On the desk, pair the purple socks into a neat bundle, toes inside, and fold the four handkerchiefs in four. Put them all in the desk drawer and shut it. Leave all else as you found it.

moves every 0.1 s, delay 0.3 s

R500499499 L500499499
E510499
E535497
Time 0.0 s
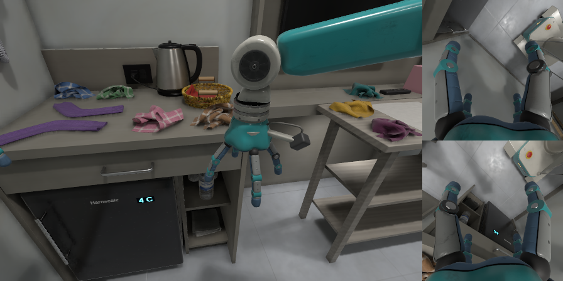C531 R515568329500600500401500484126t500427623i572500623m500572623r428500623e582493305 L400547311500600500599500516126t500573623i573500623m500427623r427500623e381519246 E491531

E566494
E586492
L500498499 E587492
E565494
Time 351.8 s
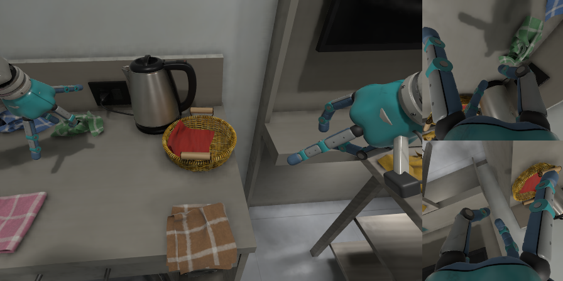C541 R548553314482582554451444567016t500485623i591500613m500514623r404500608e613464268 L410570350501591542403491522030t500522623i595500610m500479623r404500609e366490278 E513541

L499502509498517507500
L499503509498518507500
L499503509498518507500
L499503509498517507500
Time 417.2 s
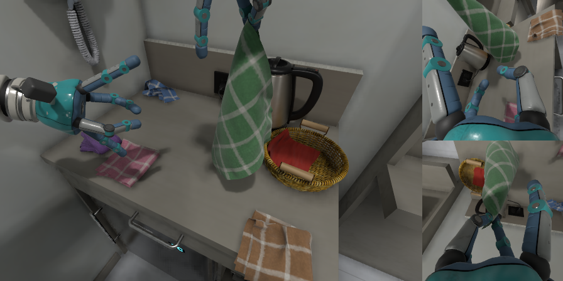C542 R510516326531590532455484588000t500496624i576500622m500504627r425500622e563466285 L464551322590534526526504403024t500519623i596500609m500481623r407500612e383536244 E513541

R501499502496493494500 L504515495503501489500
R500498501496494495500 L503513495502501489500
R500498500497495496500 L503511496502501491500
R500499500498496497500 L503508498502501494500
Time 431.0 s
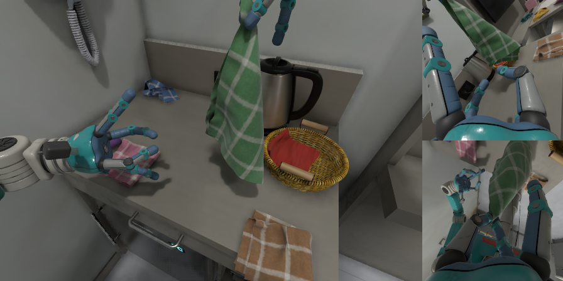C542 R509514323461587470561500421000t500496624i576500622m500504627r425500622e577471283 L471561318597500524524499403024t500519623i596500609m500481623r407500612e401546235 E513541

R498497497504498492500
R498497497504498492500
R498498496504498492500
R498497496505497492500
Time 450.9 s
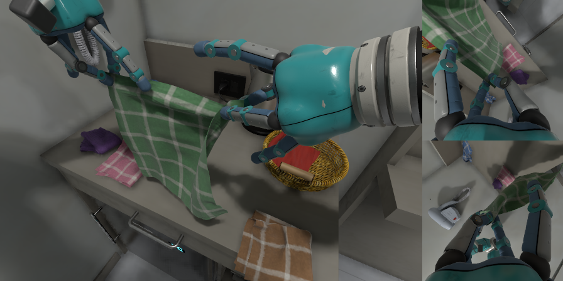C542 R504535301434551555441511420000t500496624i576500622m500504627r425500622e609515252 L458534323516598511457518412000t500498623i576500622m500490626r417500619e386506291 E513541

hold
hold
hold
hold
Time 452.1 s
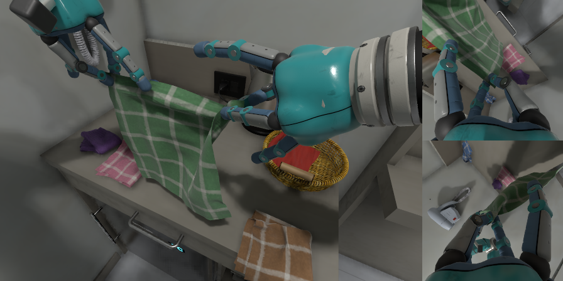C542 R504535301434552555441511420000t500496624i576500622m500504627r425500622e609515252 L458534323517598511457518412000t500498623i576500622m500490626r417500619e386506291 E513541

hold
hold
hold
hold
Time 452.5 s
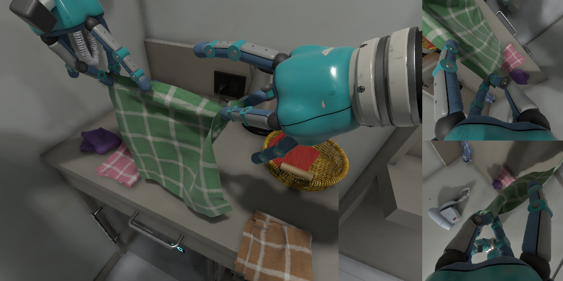C542 R504535301434552555441511420000t500496624i576500622m500504627r425500622e609515252 L458534323517598511457518412000t500498623i576500622m500490626r417500619e386506291 E513541

hold
hold
hold
hold
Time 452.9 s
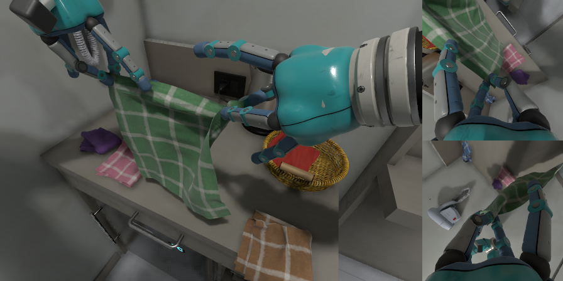C542 R504535301434552555441511420000t500496624i576500622m500504627r425500622e609515252 L458534323517598511457518412000t500498623i576500622m500490626r417500619e386506291 E513541

hold
hold
hold
hold
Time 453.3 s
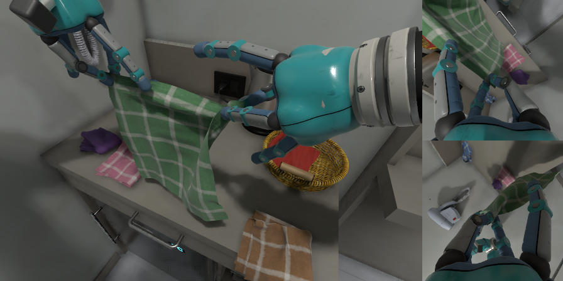C542 R504535301434552555441511420000t500496624i576500622m500504627r425500622e609515252 L458534323517598511457518412000t500498623i576500622m500490626r417500619e386506291 E513541

hold
hold
hold
hold
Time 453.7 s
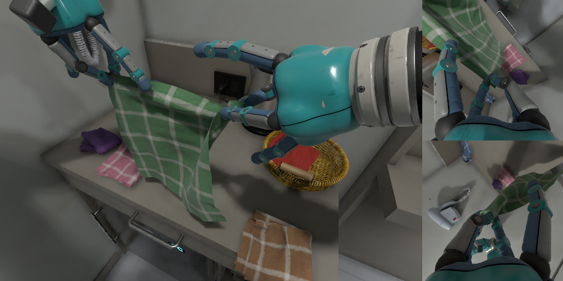C542 R504535301434552555441511420000t500496624i576500622m500504627r425500622e609515252 L458534323517598511457518412000t500498623i576500622m500490626r417500619e386506291 E513541

hold
hold
R500499499501500501500
R500499499503500502500
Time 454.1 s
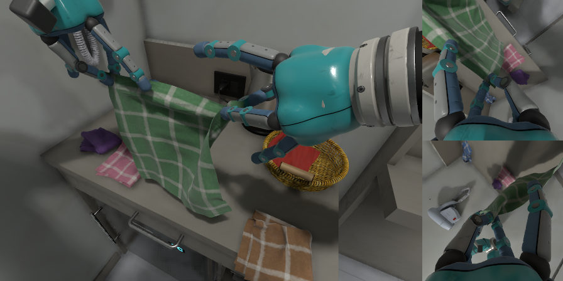C542 R504535301434552555441511420000t500496624i576500622m500504627r425500622e609515252 L458534323517598511457518412000t500498623i576500622m500490626r417500619e386506291 E513541

R501499499505499503500
R500499499506499504500
R500499499506499504500
R500499499507499504500
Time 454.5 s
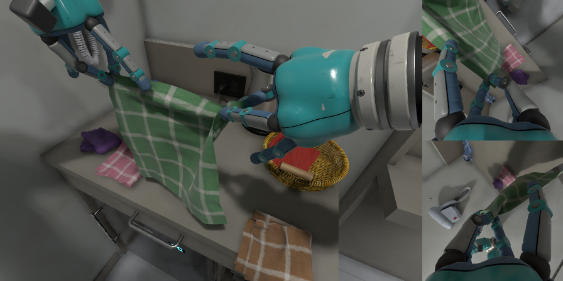C542 R504535301434550556441512420000t500496624i576500622m500504627r425500622e609516251 L458534323517598511457518412000t500498623i576500622m500490626r417500619e386506291 E513541

R500499499508499505500
R500499499508499505500
R500499499507499505500
R500499499507499505500
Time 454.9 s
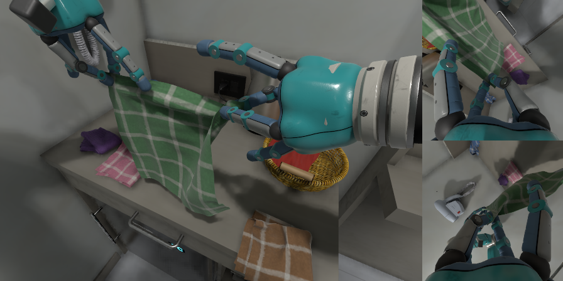C542 R504535301430540559442516420000t500496624i576500622m500504627r425500622e610520246 L458534323517598511457518412000t500498623i576500622m500490626r417500619e386506291 E513541

R500499499508499505500
R499500499508499505500
R499500499507499505500
R500500500507499505500
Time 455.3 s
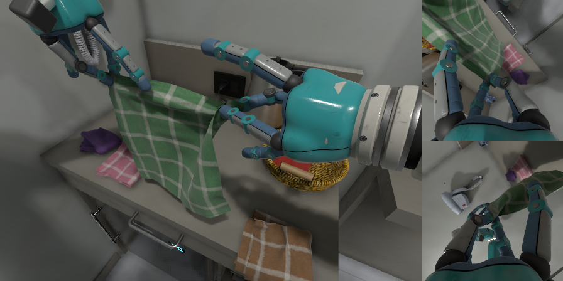C542 R504535301426527562442520421000t500496624i576500622m500504627r425500622e610525239 L458534324516598511457518412000t500498623i576500622m500490626r417500619e386506291 E513541

R500500500507499504500
R500499499506499504500
R500499499505500503500
R500499499504500502500
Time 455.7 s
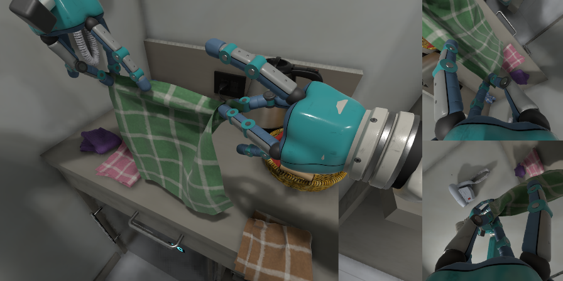C542 R503535301424516563441524423000t500496624i576500622m500504627r425500622e608530232 L458534323516598511457518412000t500498623i576500622m500490626r417500619e386506291 E513541

hold
hold
hold
hold
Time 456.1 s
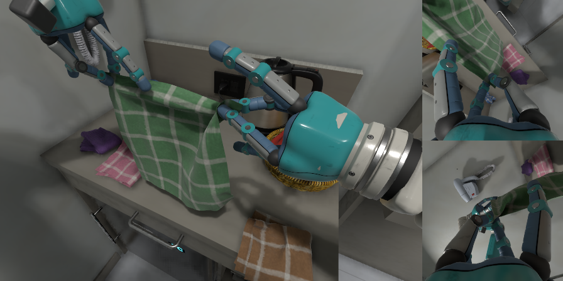C542 R503535301423506563440528425000t500496624i576500622m500504627r425500622e606534228 L458534323516598511457518412000t500498623i576500622m500490626r417500619e386506291 E513541

hold
hold
hold
hold
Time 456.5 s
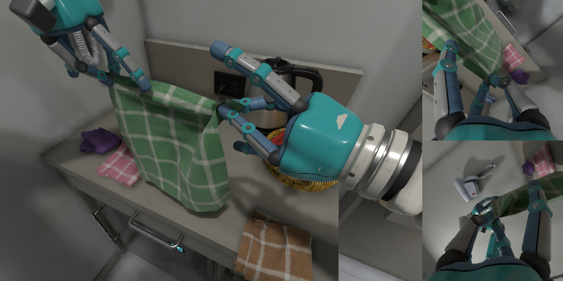C542 R503535301423505563440528425000t500496624i576500622m500504627r425500622e606534228 L458534323516598511457518412000t500498623i576500622m500490626r417500619e386506291 E513541

hold
hold
hold
hold
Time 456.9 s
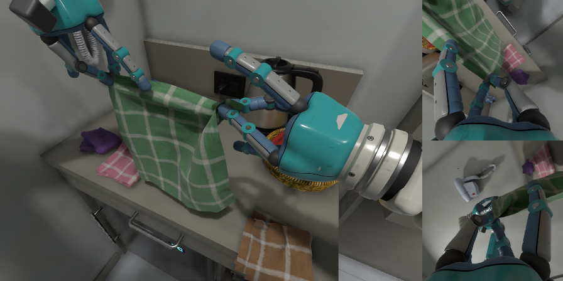C542 R503535301423505563440528425000t500496624i576500622m500504627r425500622e606534228 L458534323517598511457518412000t500498623i576500622m500490626r417500619e386506291 E513541

hold
hold
hold
hold
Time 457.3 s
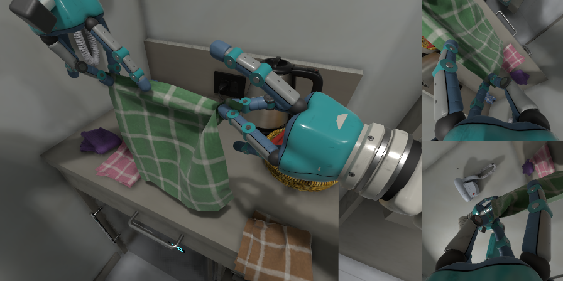C542 R503535301423505563440528425000t500496624i576500622m500504627r425500622e606534228 L458534323516598511457518412000t500498623i576500622m500490626r417500619e386506291 E513541

hold
hold
hold
hold
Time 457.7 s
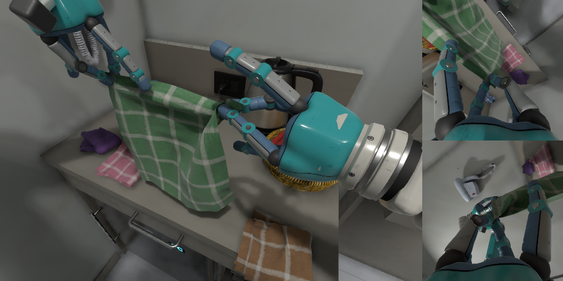C542 R503535301423505563440528425000t500496624i576500622m500504627r425500622e606534228 L458534323516598511457518412000t500498623i576500622m500490626r417500619e386506291 E513541

hold
hold
hold
hold
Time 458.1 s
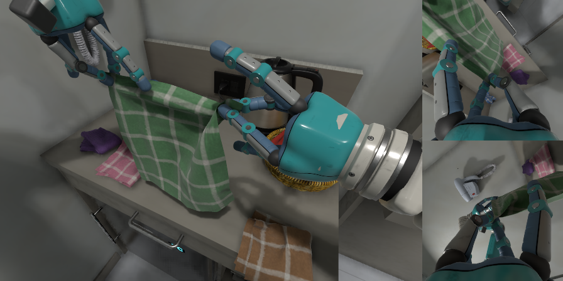C542 R503535301423505563440528425000t500496624i576500622m500504627r425500622e606534228 L458534323516598511457518412000t500498623i576500622m500490626r417500619e386506291 E513541

hold
hold
hold
hold
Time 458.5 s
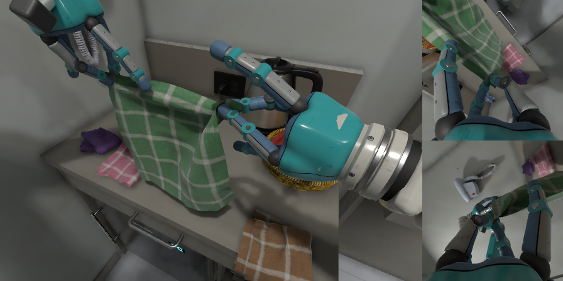C542 R503535301423505563440528425000t500496624i576500622m500504627r425500622e606534228 L458534323516598511457518412000t500498623i576500622m500490626r417500619e386506291 E513541

hold
hold
hold
hold
